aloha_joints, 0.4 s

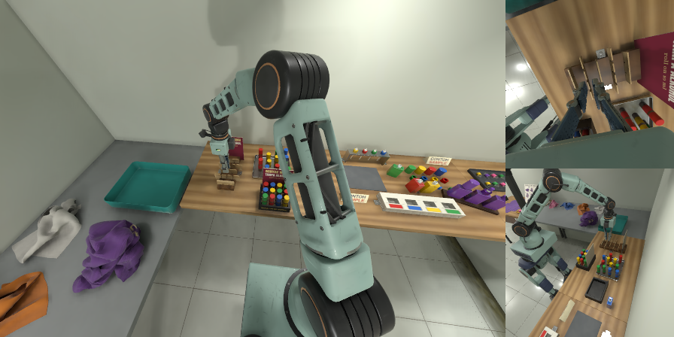R joints -24 43 17 86 -14 53 -44, 491 323 97, 0 0 -100, 100 -1 0, 15. Torso joints 397. Base. Camera -3 144 680, 65 7 -76, 11 -99 0
[-0.418, 0.752, 0.290, 1.505, -0.251, 0.921, -0.774, 0.11, 0.397, 0.000, 0.000, 0.000]

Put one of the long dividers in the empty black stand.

[-0.433, 0.806, 0.276, 1.540, -0.273, 0.830, -0.757, 0.11, 0.397, 0.000, 0.000, 0.000]
